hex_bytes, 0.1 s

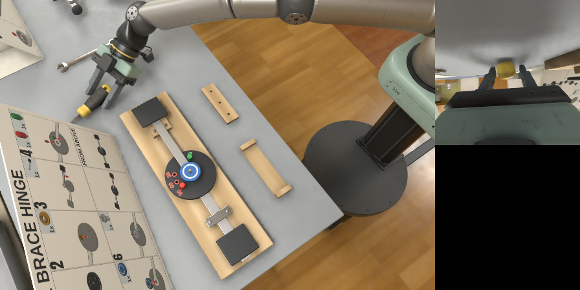R -295 774 496, -54 58 -61, 75 0 -66, 52. Camera 791, 0 90 43, 100 -1 0

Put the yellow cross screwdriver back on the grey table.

7A67FE798800800800871
